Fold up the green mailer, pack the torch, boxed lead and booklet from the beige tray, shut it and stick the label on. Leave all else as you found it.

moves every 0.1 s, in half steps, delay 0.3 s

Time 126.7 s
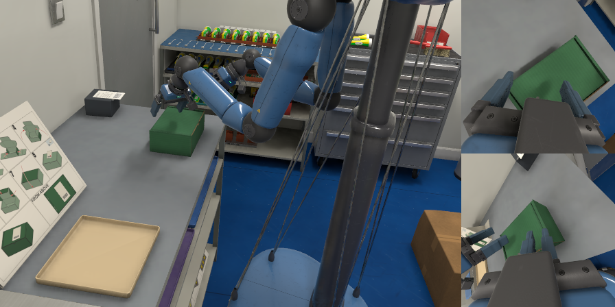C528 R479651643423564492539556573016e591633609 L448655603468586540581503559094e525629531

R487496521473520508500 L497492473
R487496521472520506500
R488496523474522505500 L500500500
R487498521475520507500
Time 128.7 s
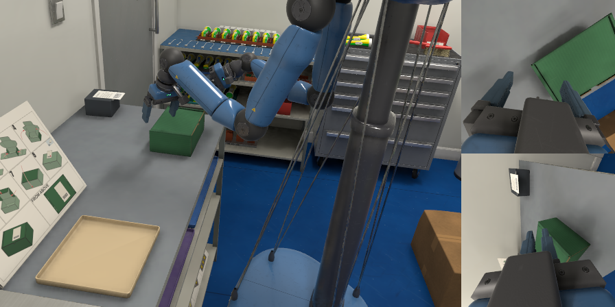C528 R472650654414551494549585522016e586633612 L445652586478594527578501562094e519627530

R501502508498500501500 B511462523
B513453529
B515446533
B517442535
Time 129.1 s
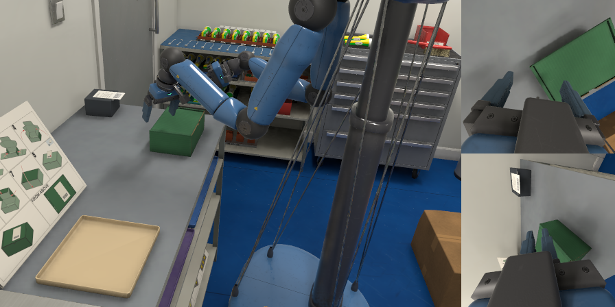C528 R468650659414551490547585524016e585633623 L444652590477594526575500566094e522627538

B517441536
B517442536
B516446533
B514452529
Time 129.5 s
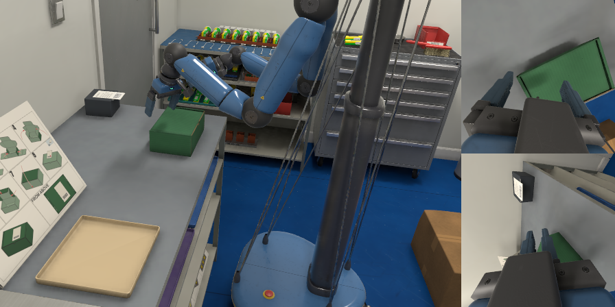C528 R461650672416551482545585528016e581633642 L444652601474594523569501573094e525627553

B511461524
B508471518
B505483511
hold
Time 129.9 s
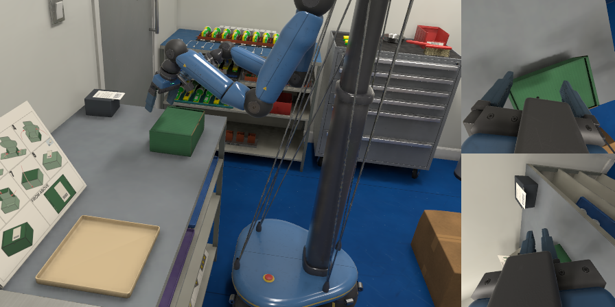C528 R452650684418551473542585532016e574633667 L441652611472594520561501579094e527627572

hold
hold
hold
hold
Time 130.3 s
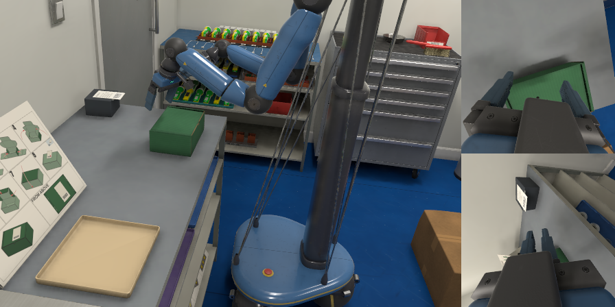C528 R449650686419551471541585533016e571633675 L441652614472594520559501581094e527627579

hold
hold
hold
hold
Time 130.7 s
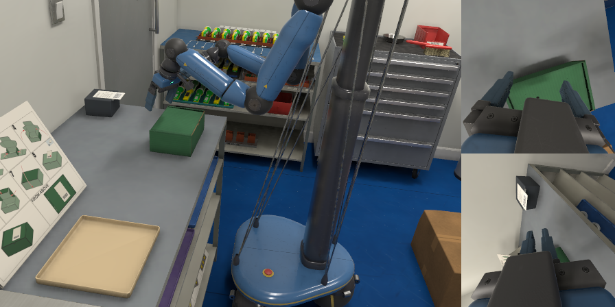C528 R449650686419551471541585534016e571633675 L441652613472594520559501581094e528627578

R464506483489502505514 L501500497500500500460
R426516471479506512500 L500500500500500500460
R411520467475506513500 L499500503500500500460
R411520467475506513500 L499500503500500500460
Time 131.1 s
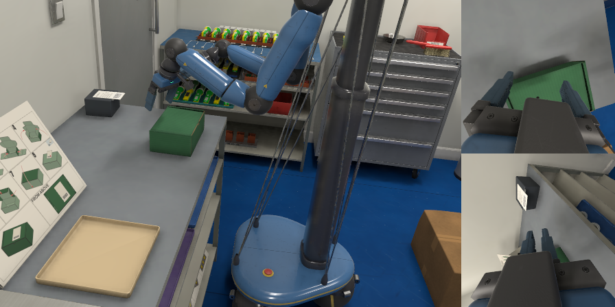C528 R448650685418550471541585533016e571633675 L441652613472594520559501581094e527627578

R412518469475506513500 L500500500500500500460
R415520470477506512500 L501500497500500500460
R416524474481506511500 L502498499500500500460
R417532480483506510500 L500498500500500500460
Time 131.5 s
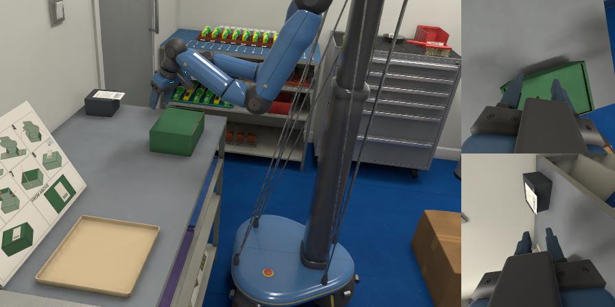C528 R426655677412534466532594512030e556632679 L441652613472594520559501581054e528628578

R422542491489504505500 L498500501500500500460
R428548501496502502500
R451534504
R477516503500500500500
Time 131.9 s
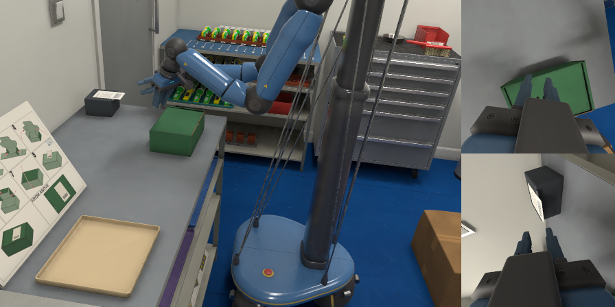C528 R408662672409524466526597498030e538627681 L441652613472594520559501581014e527627578

R494504501
R498498501
hold
hold
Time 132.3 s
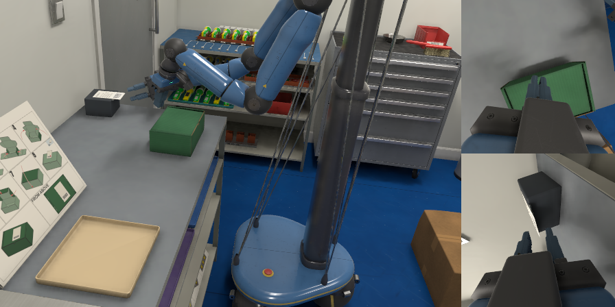C528 R401667673409523465525597498030e528623682 L440652613472594520559501581000e527627578

L500500500
hold
hold
hold
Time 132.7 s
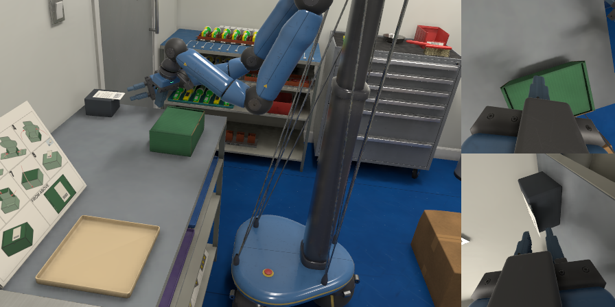C528 R401667673409523466526597498030e528623682 L441652613472594520559501581000e527627578

hold
R488500497
R475502493500498500500
R471502493500496500500
R473502492500496500500
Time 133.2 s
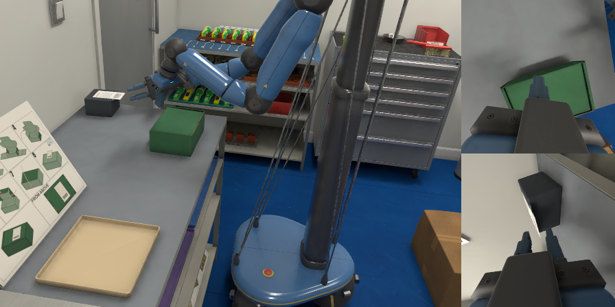C528 R401667673409523466526597498030e528623682 L441652613472594520559501581000e528627578

R477500497
R485500500
R492498501
hold
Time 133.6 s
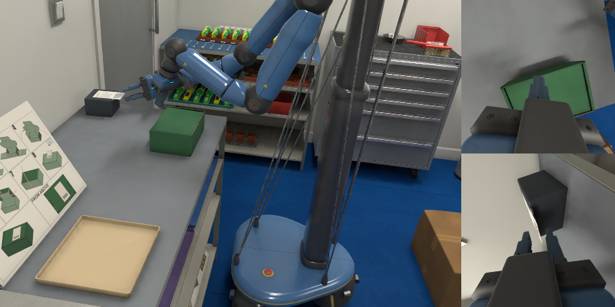C528 R395668671410523463525597498030e517616683 L441652613472594520559501581000e528627578

hold
hold
R502500499500500500470
hold
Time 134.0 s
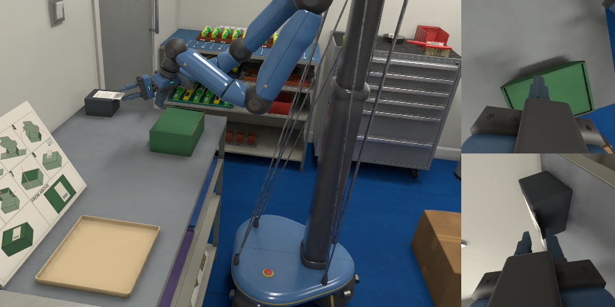C528 R393668671410523463525597499030e515615683 L441652613472594520559501581000e528627578

hold
R500500500
hold
hold
R500502500
